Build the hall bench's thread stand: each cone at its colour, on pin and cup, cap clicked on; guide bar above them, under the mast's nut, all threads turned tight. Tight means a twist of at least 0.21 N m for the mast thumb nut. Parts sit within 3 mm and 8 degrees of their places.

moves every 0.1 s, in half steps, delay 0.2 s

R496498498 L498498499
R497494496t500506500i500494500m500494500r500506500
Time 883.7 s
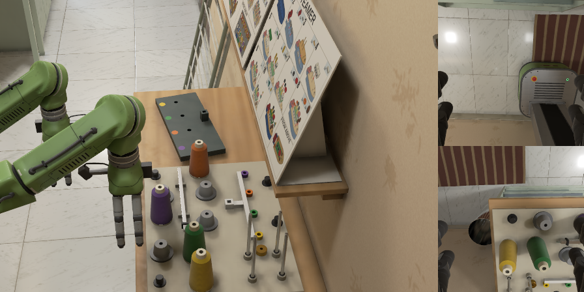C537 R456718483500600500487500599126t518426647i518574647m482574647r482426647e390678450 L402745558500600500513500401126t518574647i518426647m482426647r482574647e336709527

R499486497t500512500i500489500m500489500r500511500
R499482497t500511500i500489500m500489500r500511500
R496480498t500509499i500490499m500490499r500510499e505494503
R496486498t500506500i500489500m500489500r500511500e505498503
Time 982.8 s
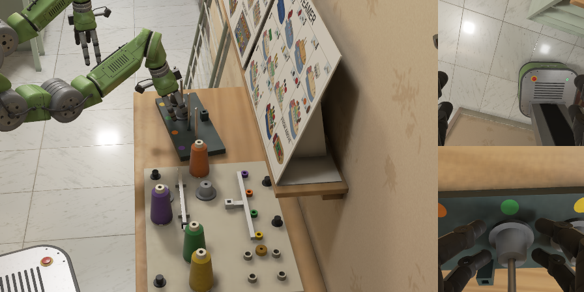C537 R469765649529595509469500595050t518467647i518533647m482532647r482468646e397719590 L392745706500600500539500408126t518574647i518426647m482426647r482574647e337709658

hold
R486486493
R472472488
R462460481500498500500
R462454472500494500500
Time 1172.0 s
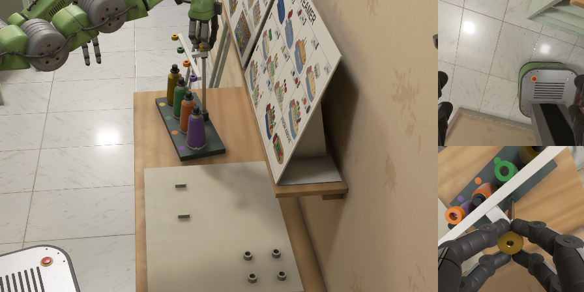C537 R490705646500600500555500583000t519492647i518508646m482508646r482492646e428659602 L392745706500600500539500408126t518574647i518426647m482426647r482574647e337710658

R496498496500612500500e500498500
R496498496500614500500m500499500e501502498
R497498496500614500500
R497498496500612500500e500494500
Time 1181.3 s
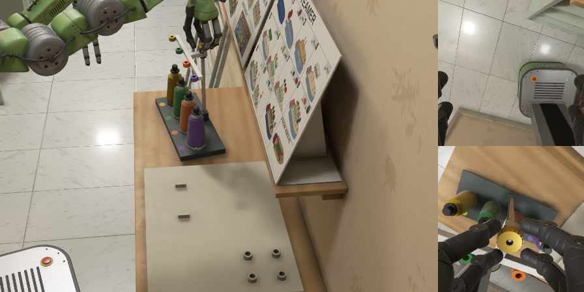C537 R490705645501600500581500442019t519483647i518518647m482518647r482483647e428662602 L392745706500600500539500408126t518574647i518426647m482426647r482574647e337710658

R496498496498388499500e502502501
R496498496498388499500
R495498497500388500500e502498501
R496500498500388500500e503498499
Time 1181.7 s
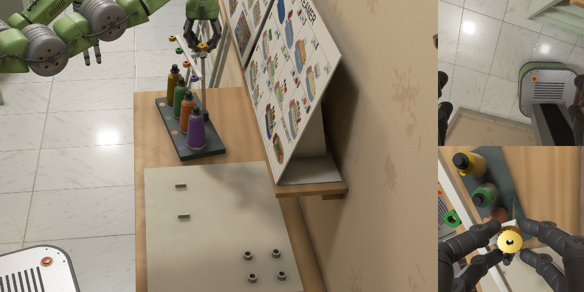C537 R490705645501600500598499518019t519483647i518517647m482517647r482483647e428664602 L392745706500600500539500408126t518574647i518426647m482426647r482574647e337710658

R497498496500388500500
R497500496500388500500e502498501
R498498495500386500500e500494500
R496498496498386499500
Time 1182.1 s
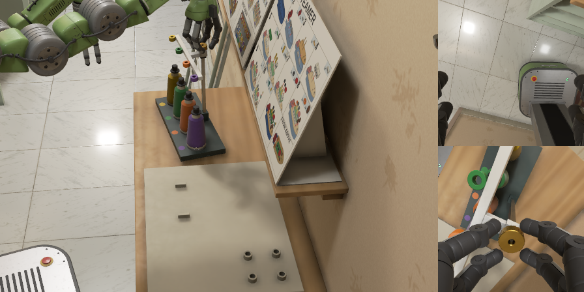C537 R490705645501600500556499583019t519483647i518517647m482517647r482483647e428664602 L392745706500600500539500408126t518574647i518426647m482426647r482574647e337710658

R496500496498388499500e502500501 Le504502502
R496500498500388500500e500494500 Le504504502
R497498496500388500500
R497498496500386500500e502504501
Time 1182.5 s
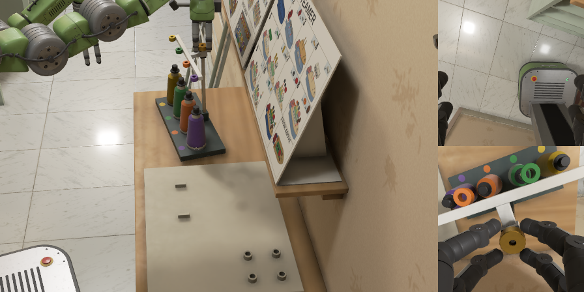C537 R490705645501600500479500598019t519483647i518517647m482517647r482483647e428664602 L392745706500600500539500408126t518574647i518426647m482426647r482574647e337710658

R497498496498388499500e502502501
R496498496498388499500e500498500
R496498496500388500500e500500500
R496498496500386500500e501500498
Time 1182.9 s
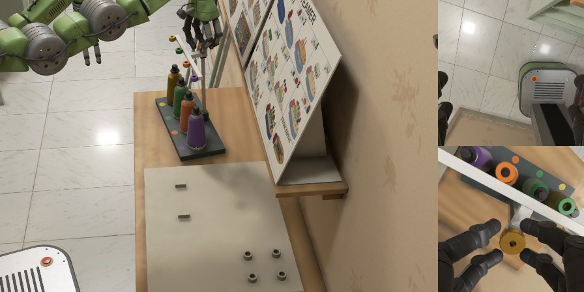C537 R490705645501600500415501552019t519483647i518517647m482517647r482483647e428664602 L392745706500600500539500408126t518574647i518426647m482426647r482574647e337710658

R497498496500388500500e500500500
R496498498500388500500e500498500
R497498496500388500500e500500500
R497498496501388498500e500502500
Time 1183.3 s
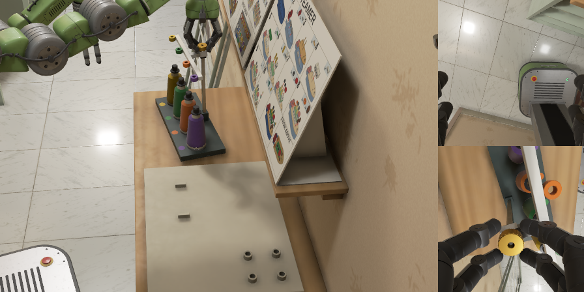C537 R490705645500600500403500474019t519483647i518517647m482517647r482483647e428664602 L392745706500600500539500408126t518574647i518426647m482426647r482574647e337710658

R497498496501396498500
R497498496500432500500
hold
R497498496500496500500
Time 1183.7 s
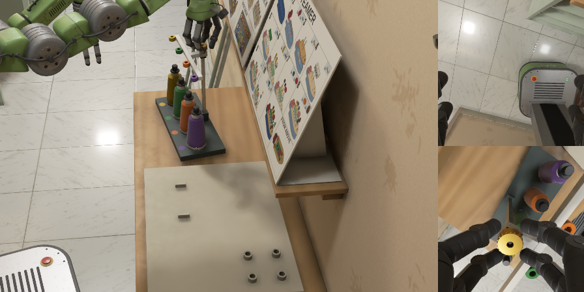C537 R490705645501600500447501415019t519483647i518517647m482517647r482483647e429665602 L392745706500600500539500408126t518574647i518426647m482426647r482574647e337710658

hold
R495500497
R494500499
R496500500
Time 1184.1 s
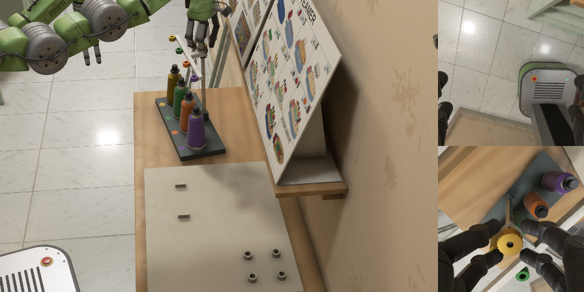C537 R490705645500600500452500412019t519483647i518517647m482517647r482483647e429665602 L392745706500600500539500408126t518574647i518426647m482426647r482574647e337710658

hold
R496500498
hold
Rt500505500i500495500m500494500r500506500
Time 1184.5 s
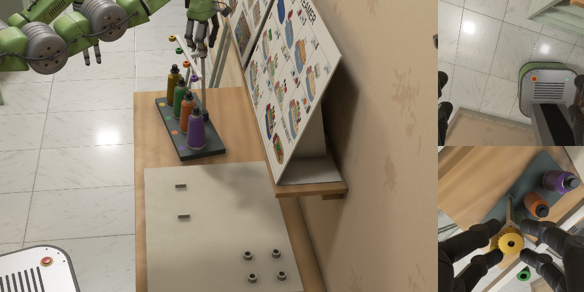C537 R490706646500600500452500413019t519483647i518517647m482517647r482483647e429665603 L392745706500600500539500408126t518574647i518426647m482426647r482574647e337710658

hold
Rt500505500i500495500m500494500r500506500
Rt500501499i500498499m500498499r500503499
Rt500508497i500489495m500489495r500511495
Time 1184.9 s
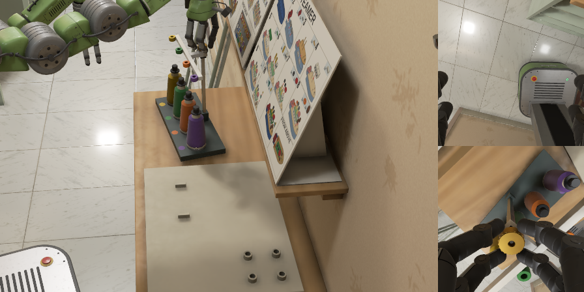C537 R490706646500600500452500413010t519488647i518513647m482512647r482488647e429665603 L392745706500600500539500408126t518574647i518426647m482426647r482574647e337710658

Rt500502500i500498500m500498500r500501500
Rt500504499i500493498m500493498r500507498
Rt499510495i500483492m500484492r500518491
R496498496500524500500t499516491i500475486m500476486r500525485
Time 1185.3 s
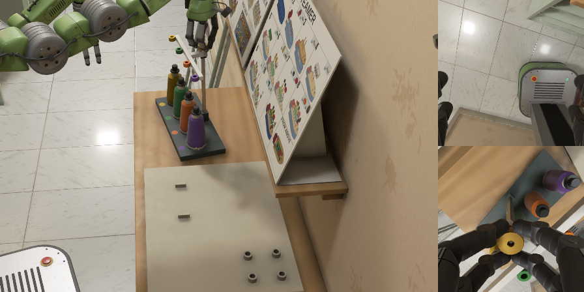C537 R490706646500600500451500413003t519491646i518510646m482507646r482492646e429665603 L392745706500600500539500408126t518574647i518426647m482426647r482574647e337710658

R496498496500566500500t499512494i500481490m500482490r500520489
R497496496501598498500t500510495i500484492m500484492r500517491
R497496496501610498500t500509496i500486493m500485493r500516492
R496496496500612500500t500508497i500487494m500486494r500515493e498482499
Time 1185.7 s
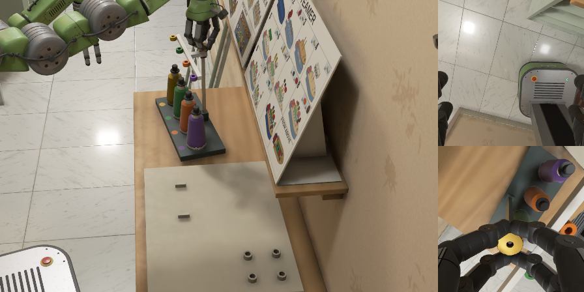C537 R490706646500600500421500438000t519493644i518506644m482505644r482494645e428663602 L392745706500600500539500408126t518574647i518426647m482426647r482574647e337710658

R496496496502614501500t499508497
R496498496502614501500t499507497i500488495m500487494r500514494e502496501
R496498496500612500500t499506498i500490496m500490496r500512495e504504502
R497498496500612500500t499504498i500493497m500493497r500509496e503504504
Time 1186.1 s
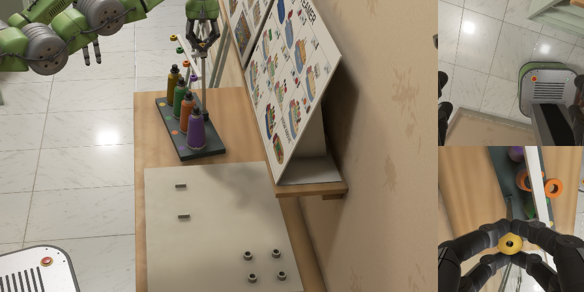C537 R490706646501600501401500514000t519493645i518506645m482505645r482494645e427660602 L392745706500600500539500408126t518574647i518426647m482426647r482574647e337710658

R496498498500612500500t499502499i500496498m500495498r500507497e502496501
R496498496502614501500t499501500i500498499m500497499r500505499e502496501
R496498496502612501500t499500500i500499499m500498499r500503499e502500501
R496498496500612500500i500499500m500499500r500502499e504500502
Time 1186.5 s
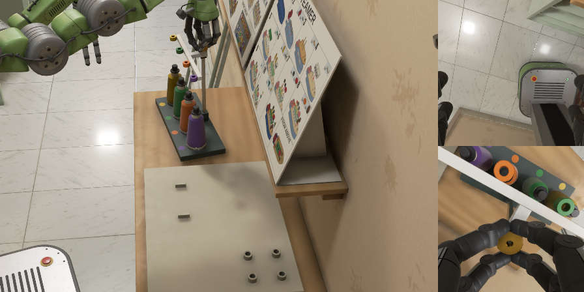C537 R489706646501600500442500581000t519492646i518507645m482506645r482493646e427661602 L392745706500600500539500408126t518574647i518426647m482426647r482574647e337710658

R496498496500614500500t499500500i500501500m500499500r500502499e504498502
R497498496502612501500r500501500e502498501
R497498496502612501500t500499500m500499500e504500500
R496498496502612501500t499500500e504500502
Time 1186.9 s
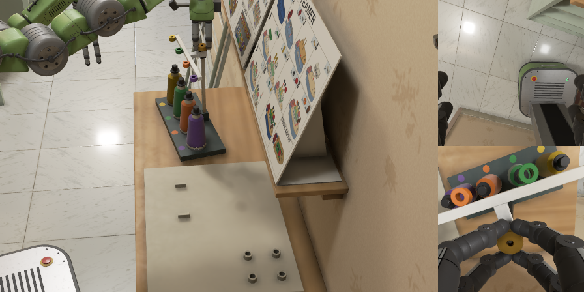C537 R490706646501600500518500598001t519491646i518508646m482507646r482493646e427661602 L392745706500600500539500408126t518574647i518426647m482426647r482574647e337710658

R495498497500614500500m500499500e502496501
R496500498502614501500t500501500e502496501
R496498498502612501500i500501501r500499500e502498501
R496498496500612500500e503498499
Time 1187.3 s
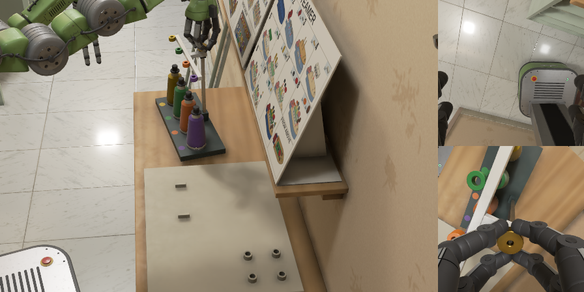C537 R489706646501600500584499555002t518490646i518508646m482508647r482494646e427660602 L392745706500600500539500408126t518574647i518426647m482426647r482574647e337710658

R496498496500612500500e502500501
R497500496500612500500r500501500e502502501
R497500496500614500500e503502499
R497498496500614500500e501498498
